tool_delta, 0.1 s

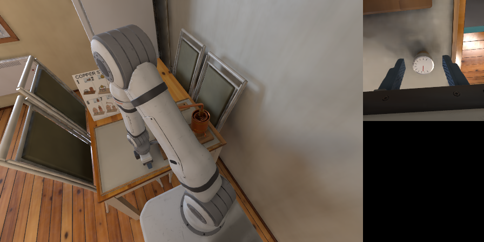R -174 729 344, 1 100 0, 42 0 -91, 62. Camera 772, 0 77 64, 100 0 0

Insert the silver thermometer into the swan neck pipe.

R500500505
